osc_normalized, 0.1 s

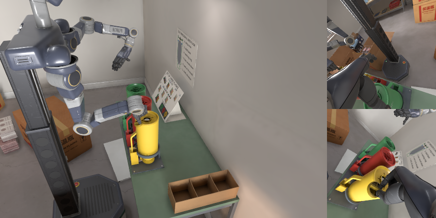R 391 -150 1021, 18 4 -98, 19 98 7, 0, tips 15 41 124, 16 56 125, 6 45 63, -10 43 56, -22 42 51. L 402 377 1119, -4 7 -100, 77 64 1, 96, tips 15 36 106, 21 -130 107, 4 -131 108, -13 -131 105, -31 -125 84. Base. Camera 177 -1103 1779, 28 77 -57, 94 -33 2

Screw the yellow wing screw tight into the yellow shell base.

[0.090, 0.105, 0.042, -0.007, -0.012, 0.052, 1.00, 0.000, 0.000, 0.000, 0.000, 0.000, 0.000, 0.000, 0.000, 0.000, 0.000, 0.000, 0.000, 0.000, 0.000, 0.000, 0.000, 0.000, 0.000, 0.000, 0.000, 0.000, -1.00, 0.000, 0.000, 0.000, 0.000, 0.000, 0.000, 0.000, 0.000, 0.000, 0.000, 0.000, 0.000, 0.000, 0.000, 0.000, 0.000, 0.000, 0.000]
